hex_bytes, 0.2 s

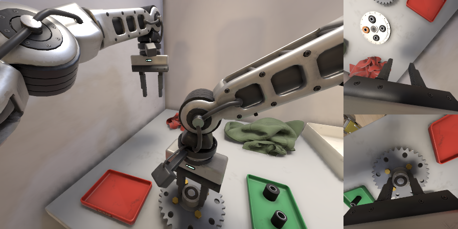R 46 289 188, 0 100 0, -86 0 51, 40. L -67 120 433, 0 100 0, -100 0 5, 43. Base. Camera 335, 0 42 91, 100 0 0

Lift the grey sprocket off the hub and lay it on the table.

800800800800800800BA08008008008008008009AD800800800
